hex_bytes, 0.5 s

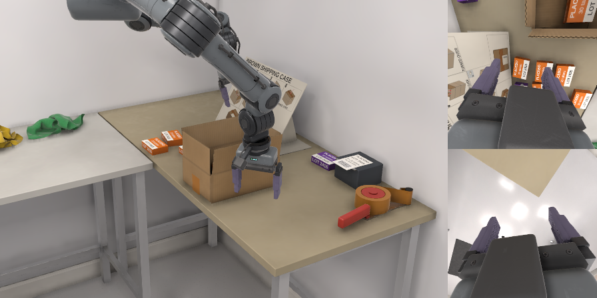R 90 749 1414, 4 99 13, 95 0 -32, 94. L 58 739 2079, 24 97 -3, -92 22 -33, 80. Base. Camera 972, 0 41 91, 100 -1 0

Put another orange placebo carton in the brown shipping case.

8008008008008008000004B87DACA06207F076726C800800800
